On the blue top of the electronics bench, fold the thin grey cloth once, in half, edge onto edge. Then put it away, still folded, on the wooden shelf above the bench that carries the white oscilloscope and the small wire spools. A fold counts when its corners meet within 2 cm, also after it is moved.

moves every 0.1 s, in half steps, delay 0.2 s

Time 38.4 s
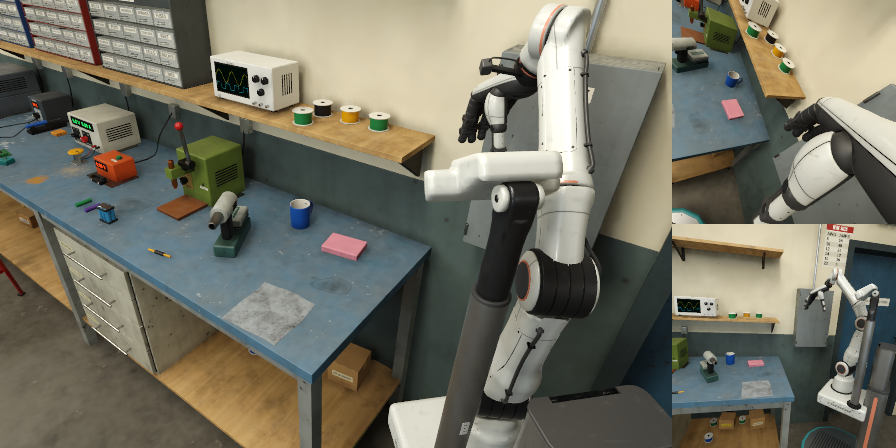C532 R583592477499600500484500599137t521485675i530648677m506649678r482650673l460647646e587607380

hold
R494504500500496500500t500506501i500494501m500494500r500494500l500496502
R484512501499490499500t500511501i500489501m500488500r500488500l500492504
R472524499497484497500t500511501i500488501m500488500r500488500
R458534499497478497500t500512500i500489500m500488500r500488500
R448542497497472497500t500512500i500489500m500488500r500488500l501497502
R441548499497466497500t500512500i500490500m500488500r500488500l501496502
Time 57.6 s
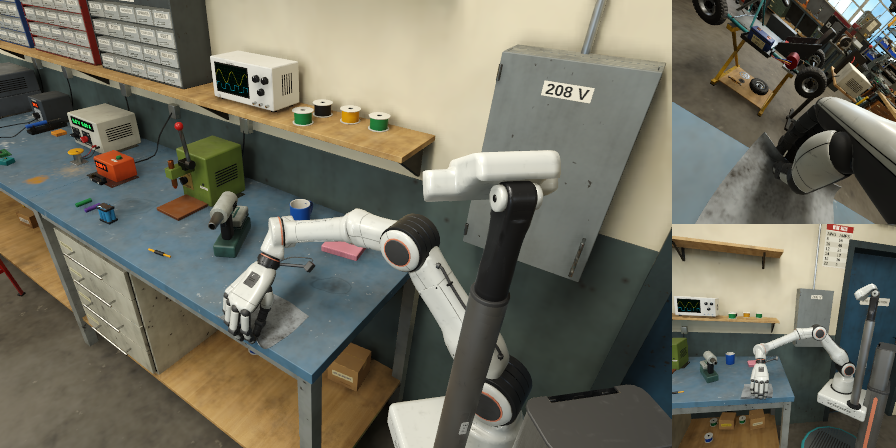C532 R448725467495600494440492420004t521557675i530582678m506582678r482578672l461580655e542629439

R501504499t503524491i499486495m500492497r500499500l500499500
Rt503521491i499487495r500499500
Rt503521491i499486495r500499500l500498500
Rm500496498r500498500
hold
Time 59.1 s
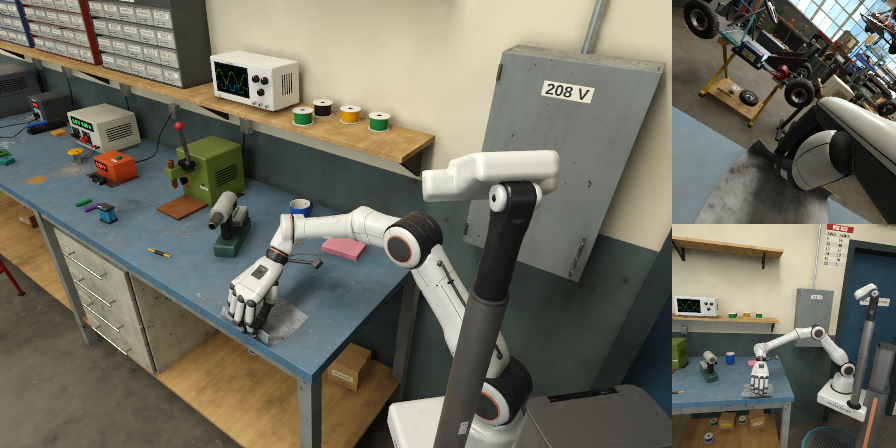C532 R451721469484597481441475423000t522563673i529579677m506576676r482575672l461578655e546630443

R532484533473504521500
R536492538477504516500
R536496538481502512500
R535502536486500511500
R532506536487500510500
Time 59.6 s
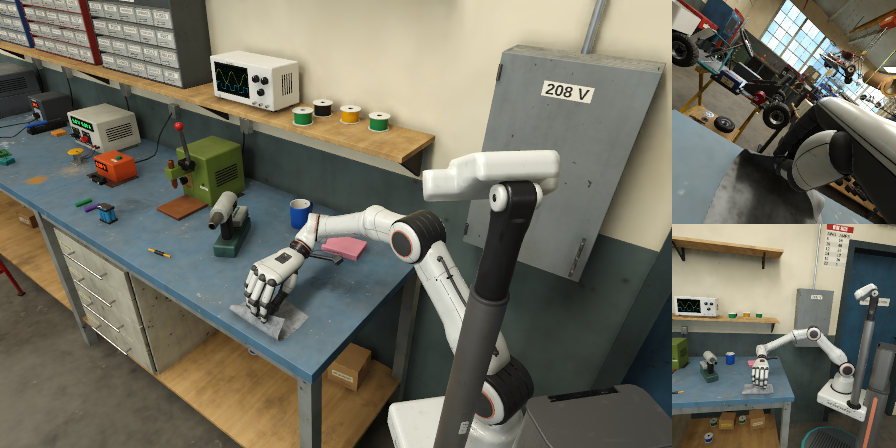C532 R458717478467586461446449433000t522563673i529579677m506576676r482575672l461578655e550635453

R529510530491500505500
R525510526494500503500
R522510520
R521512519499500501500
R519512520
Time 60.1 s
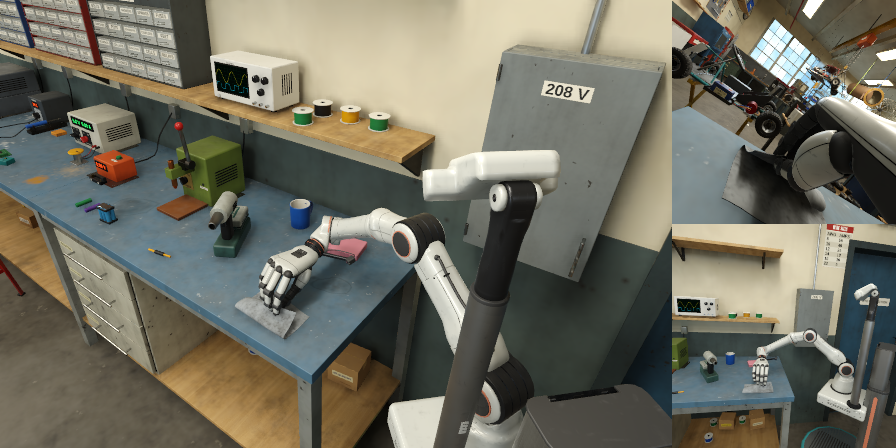C532 R465719486462581455449441438000t522563673i529579677m506576676r482575672l461578655e552641461

R519512520
R518512516
R517510515
hold
R504500502
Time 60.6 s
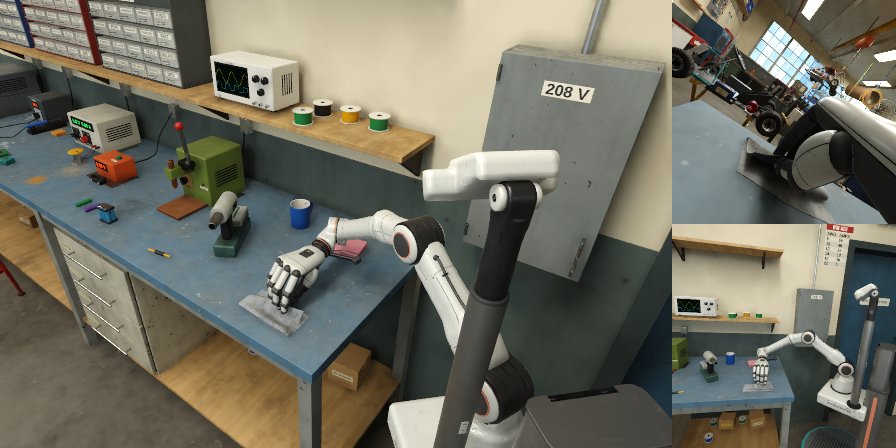C532 R469723491462581455449441438000t522563673i529579677m506576676r482575672l461578655e553645464

hold
hold
hold
hold
R501496499
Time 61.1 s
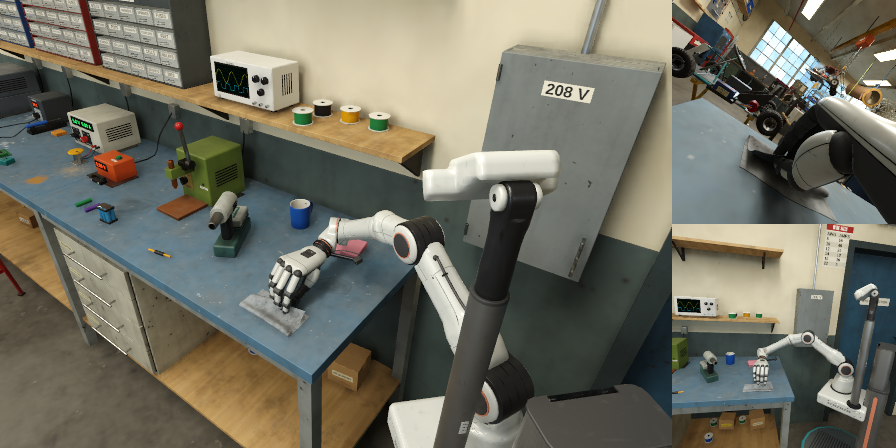C532 R470723492462581455449441438000t522563673i529579677m506576676r482575672l461578655e553645465

hold
hold
R503498497
hold
hold
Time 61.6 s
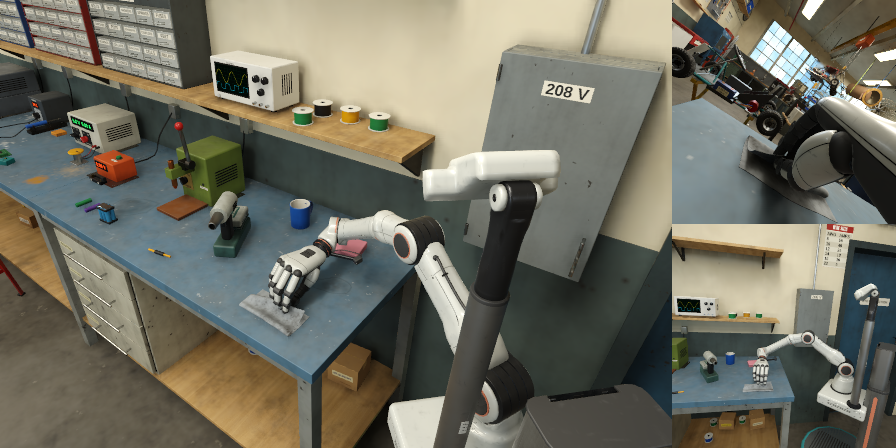C532 R470723492462581455449441438000t522563673i529579677m506576676r482575672l461578655e553645464

hold
R495490489503500497500
R486482480506502494500
R481482474507502493500
R481488474507500493500
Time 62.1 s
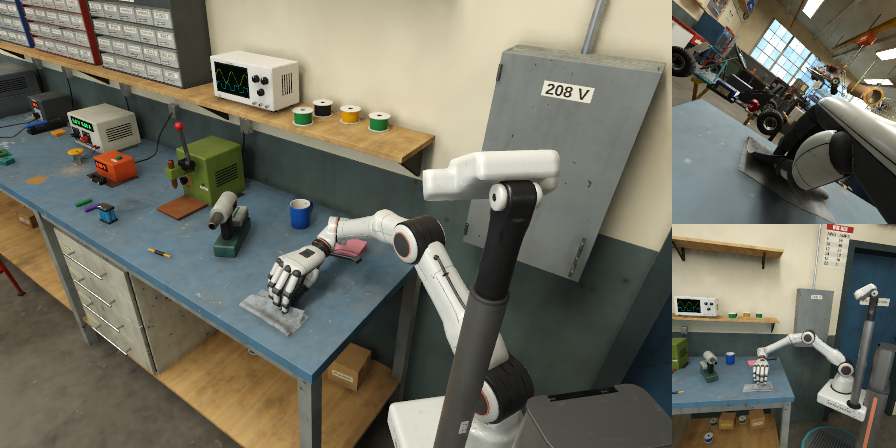C532 R468722490463582457447443437000t522563673i529579677m506576676r482575672l461578655e553642462

R481494471507500493500
R481498474509500495500
R482500476507500496500
R488500481506500497500
R495500489504500499500
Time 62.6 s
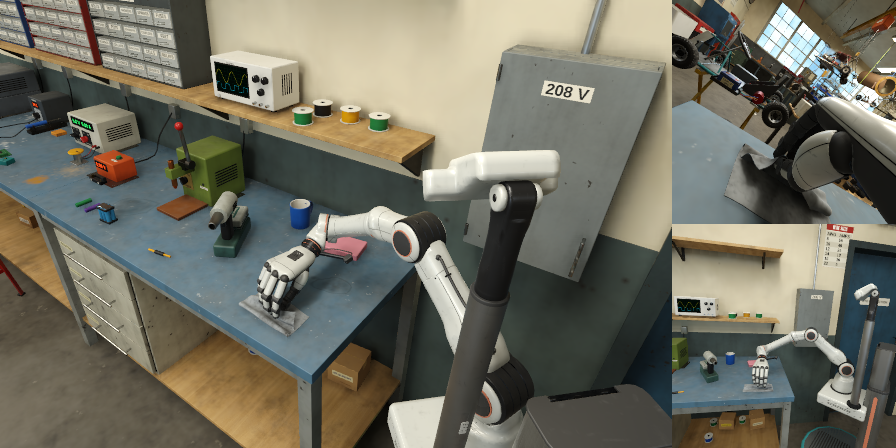C532 R462721483469587463444451433000t522563673i529579677m506576676r482575672l461578655e551637456

R500498494
hold
hold
hold
hold
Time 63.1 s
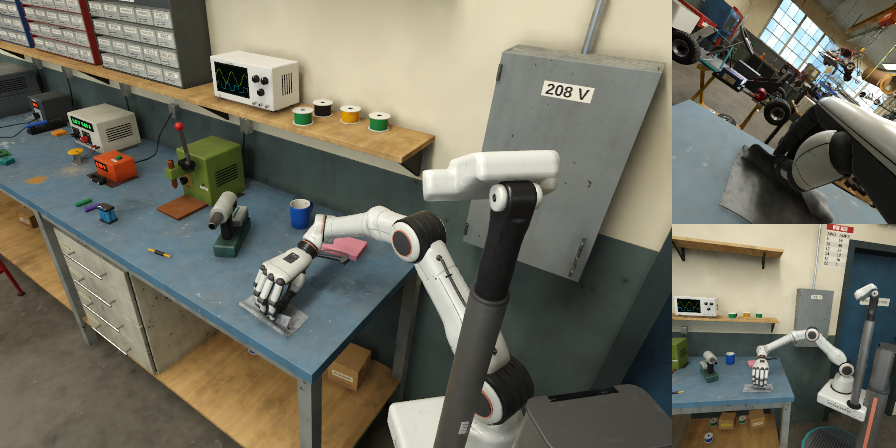C532 R461721482470588464443453432000t522563673i529579677m506576676r482575672l461578655e550636455

hold
hold
R500490497504500496500
R499480496507500493500
R497470491513500490500
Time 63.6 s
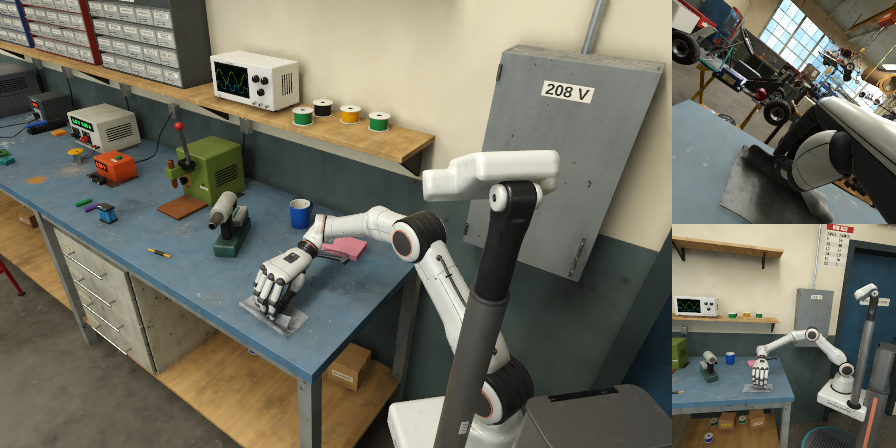C532 R461721482471589465443454432000t522563673i529579677m506576676r482575672l461578655e550636454

R496466490517500486500
R493458487520500484500
R492458486523500481500
R485466478525498479500
R479476473526498478500
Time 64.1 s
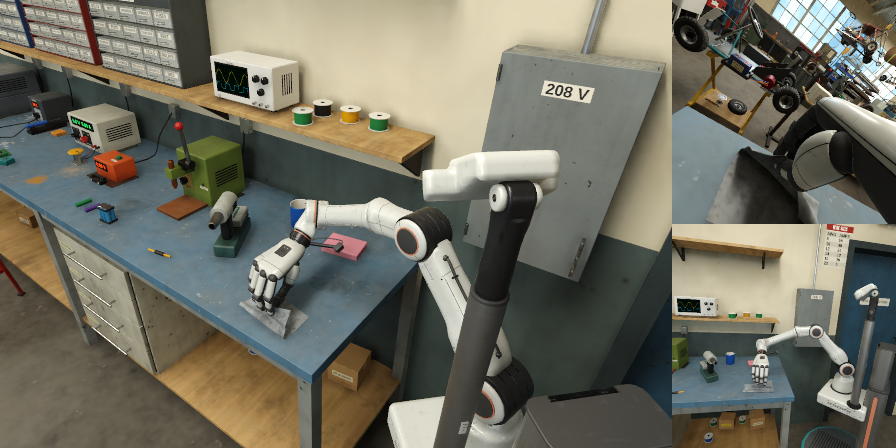C532 R460712480484597480438474426000t522563673i529580677m506576676r482575672l461578655e551628446

R475490468526500478500
R475498465526500481500
R477506467522500485500
R478510471517500489500
R482516476514500492500
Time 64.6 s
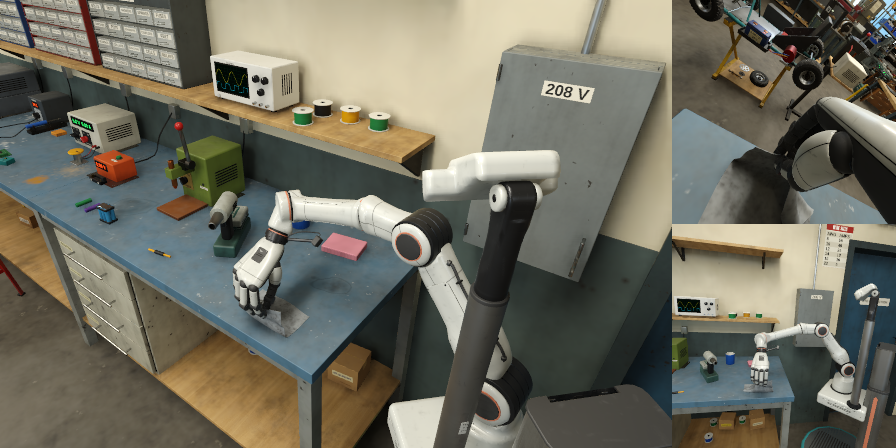C532 R454711474503600502436504423000t522563673i529580677m506576676r482575672l461578655e547624436

R485518476512500492500
R488518478509500495500
R489514483507500496500
R496508490
hold
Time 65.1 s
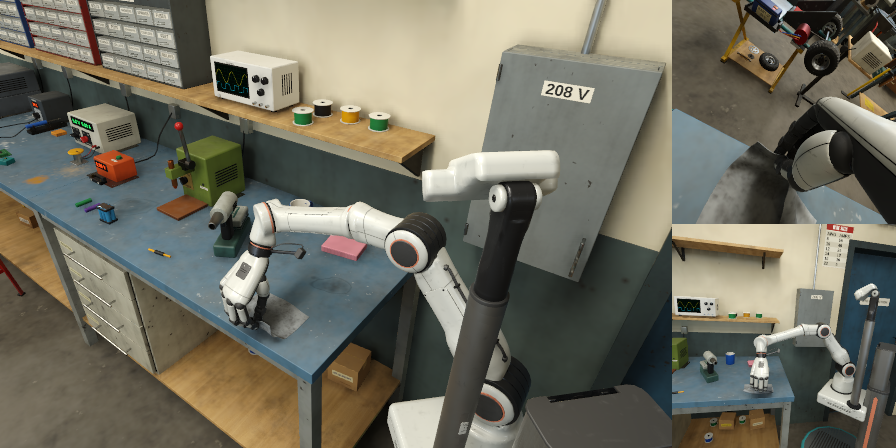C532 R450716468511599513436517425000t522563673i529580677m506576676r482575672l461578655e543625432

hold
hold
hold
hold
hold
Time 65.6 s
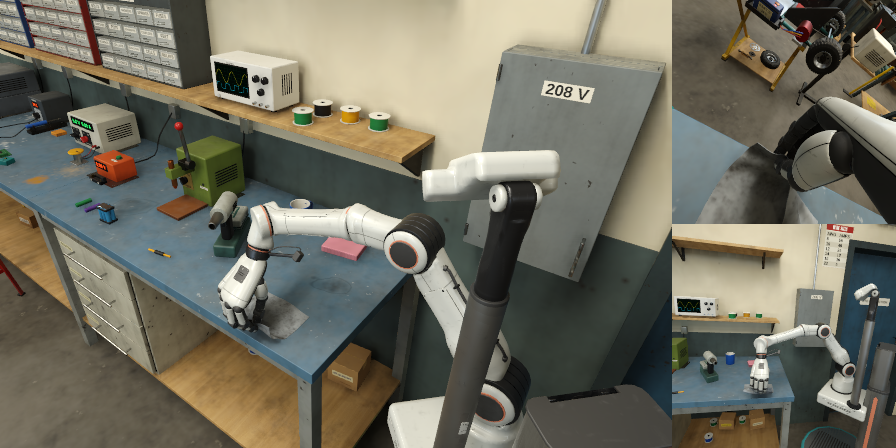C532 R450716468511599513436517425000t522563673i529580677m506576676r482575672l461578655e543625432

R506484503501498499500
R508470509503498497500
R511460512
R512460513503498497500
R515460516504494496500
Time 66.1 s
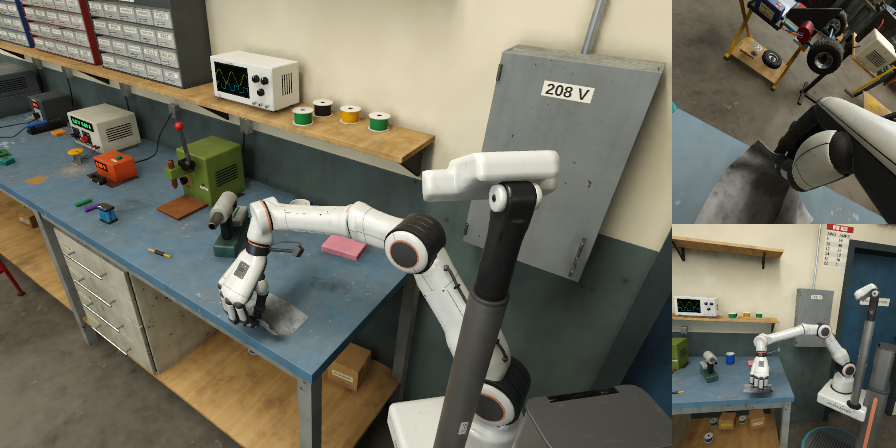C532 R451711470512598514437519424000t522563673i529580677m506576676r482575672l461578655e544624431

R517462517504490496500
R519464517503488497500
R519466517503486497500
R517472515503488497500
R514478512503492497500
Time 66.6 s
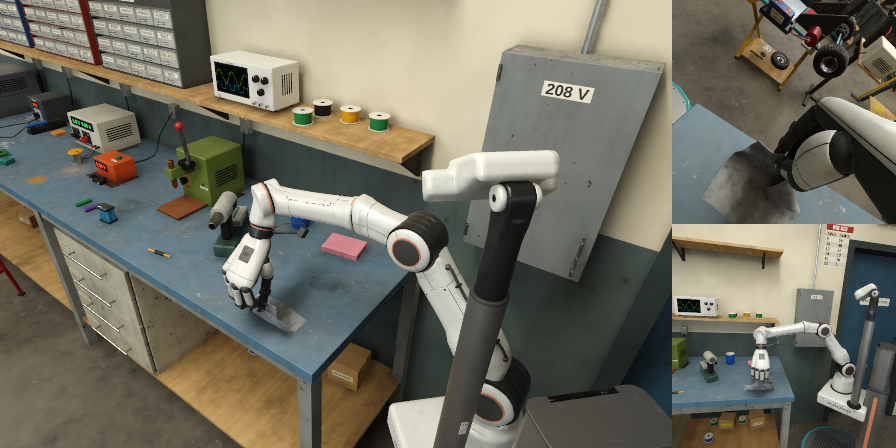C532 R455701475512597519445523419000t522563673i529580677m506576676r482575672l461578655e545624432

R508488506501496499500
hold
hold
hold
hold
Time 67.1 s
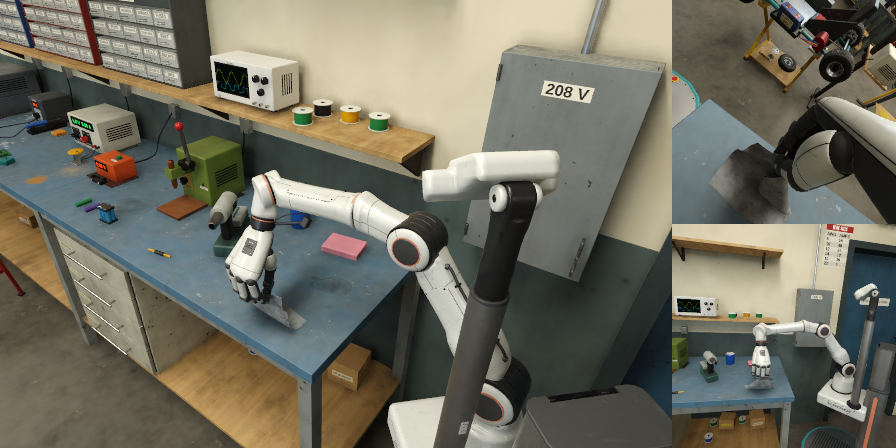C532 R457699477513597520448524418000t522563673i529580677m506576676r482575672l461578655e545624433

hold
hold
hold
hold
hold
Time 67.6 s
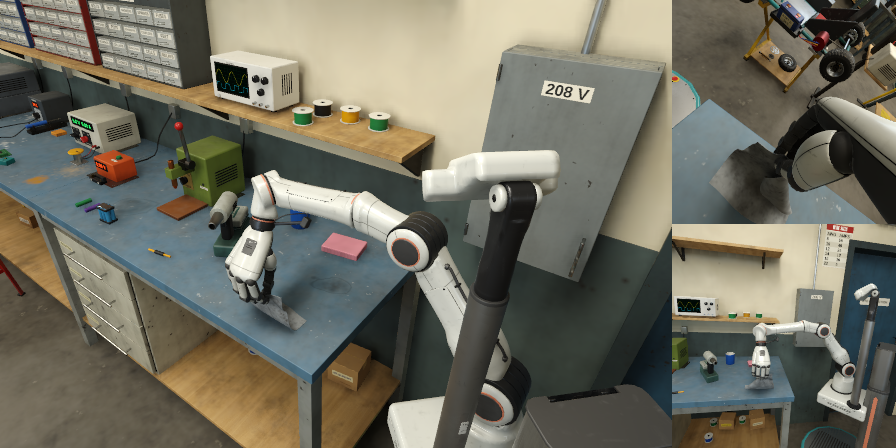C532 R457699477513597520448524418000t522563673i529580677m506576676r482575672l461578655e545624433

R496508493501498499500
R492522486501496499500
R486534480503496497500
R484538477
R482538476503498500500
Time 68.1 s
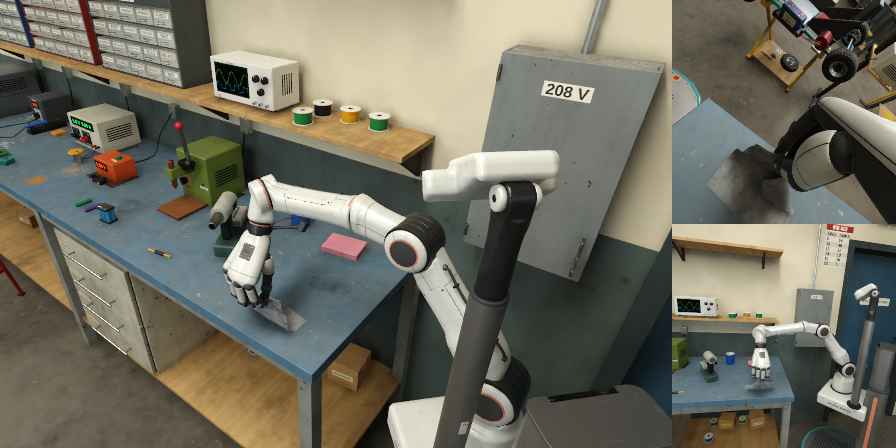C532 R455703475514597522451526417000t522563673i529580677m506576676r482575672l461578655e543625432

R484538477
R485532478500500500500
R488530481499502501500
R489530483500504503500
R489530483499504501500
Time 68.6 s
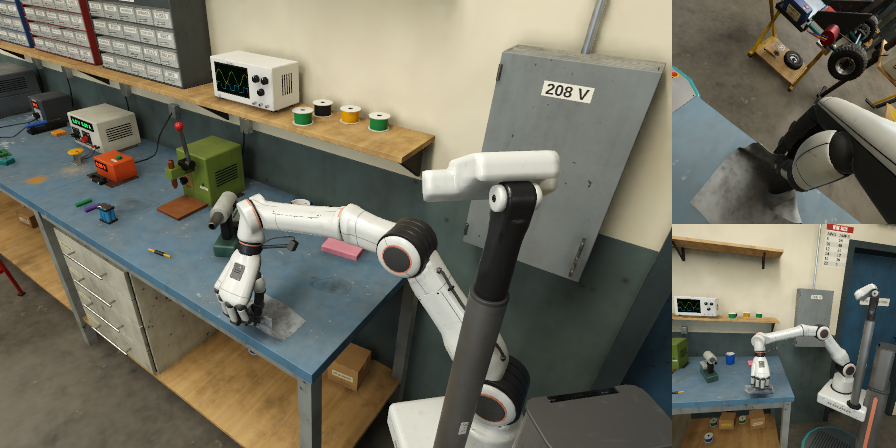C532 R450713469514596522451527417000t521563673i529580677m506576676r482575672l461578655e539627431

R488528484497504503500
R489528486497504503500
R492524486500504503500
R493518487500504503500
R497508491
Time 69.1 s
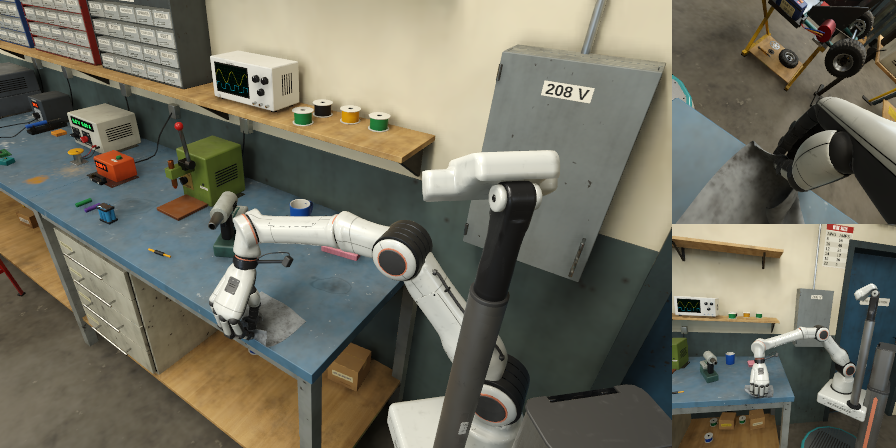C532 R446722465515597521447525419000t522563673i529580677m506576676r482575672l461578655e537629431

hold
R501498499
hold
hold
R501496499i499485495m500496498
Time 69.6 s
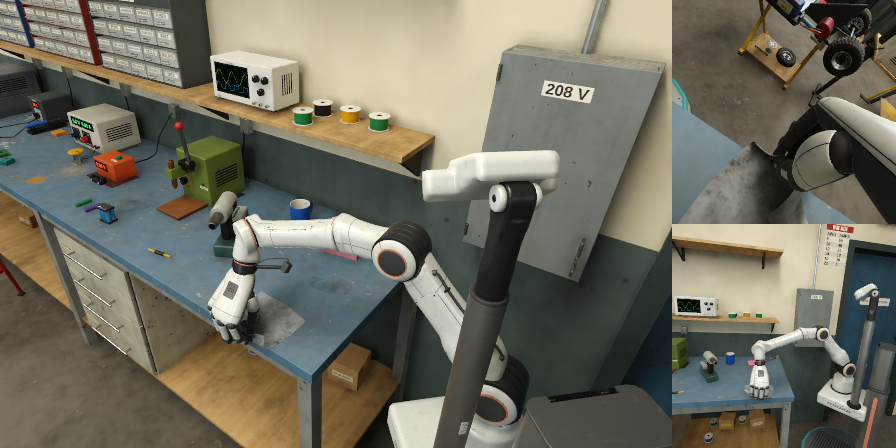C532 R446723464514597520446524419000t522563673i529580677m506576676r482575672l461578655e537629430

R500494497t502511495i500490496m500499499r500503500l500503500
R500494494t501495501i500500499m500506501r500509500l500508500
R499494493t500484503i500507500m500510501r500510500l499511500
R499490493t500482504i500508501m500510502r500510500l500509500
R497486494t499486503
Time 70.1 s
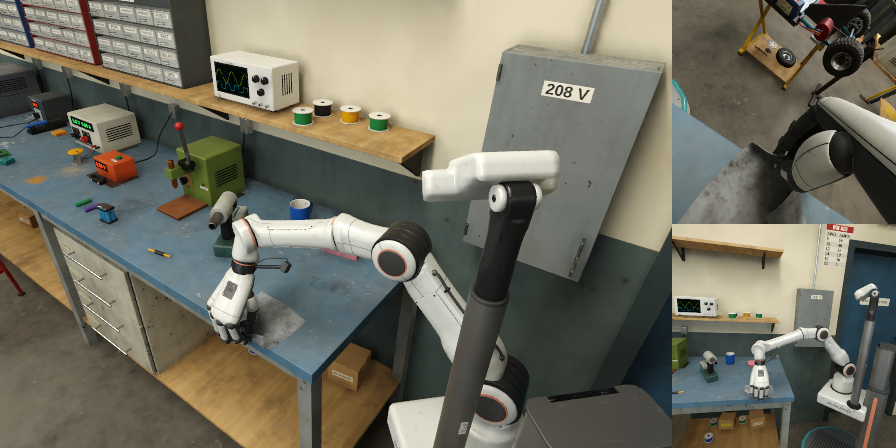C532 R445723463514597520446524419002t522558674i529581677m506582677r482583672l460586655e537629430

R497478494t500495501i500502501
R500468497
R503460503499500501500t500501500
R508458512497502503500
R519470529493506504500
